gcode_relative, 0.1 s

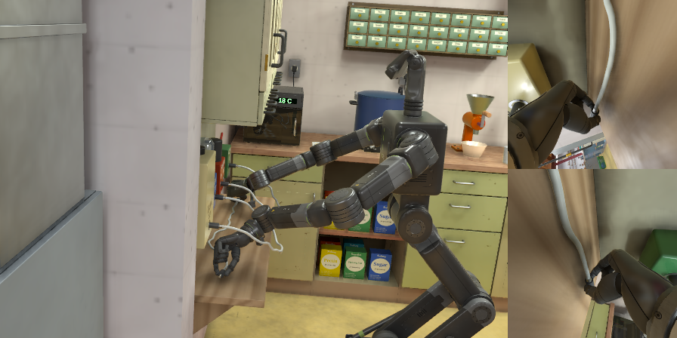R 621 -391 13, -5 -74 -67, 100 -7 0, 5, tips 15 32 124, 16 59 125, 7 45 63, -10 42 56, -22 41 51. L 603 374 29, 8 78 -62, -99 11 2, 5, tips 15 -33 124, 16 -60 125, 7 -45 63, -10 -42 56, -22 -42 51. Base. Camera 457 2012 794, 4 -97 -25, -100 -6 6

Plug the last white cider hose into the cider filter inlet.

T1 G91 G1 X0.1 Y-0.3 Z-0.3 A0.0 B0.0 C0.0 S0.0
T2 G91 G1 X-5.0 Y-14.2 Z6.2 A2.1 B1.0 C-3.1 S0.0
T2 M100 (thumb) 0.5 -3.1 -1.5
T2 M100 (index) 0.5 3.0 -1.5
